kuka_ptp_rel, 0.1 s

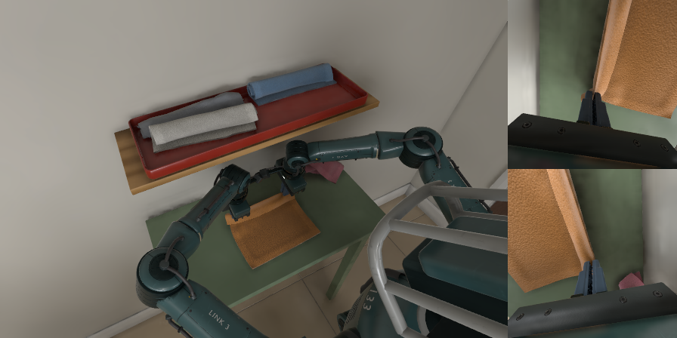R joints 105 13 -109 78 -81 74 -28, 547 -32 58, 18 0 -98, 98 1 18, 4. L joints 106 32 -110 89 96 -74 -35, 542 153 56, 17 1 -99, -99 0 -17, 3. Torso joints 250. Base. Camera 53 316 836, 60 -29 -75, -44 -90 -1

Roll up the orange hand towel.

R: PTP_REL {A1 -0.09, A2 0.18, A3 -0.12, A4 0.47, A5 -0.57, A6 -0.59, A7 0.29}
R: GRIP(4.0)
L: PTP_REL {A1 -0.13, A2 -0.04, A3 -0.10, A4 0.06, A5 -0.57, A6 0.38, A7 0.47}
L: GRIP(3.1)
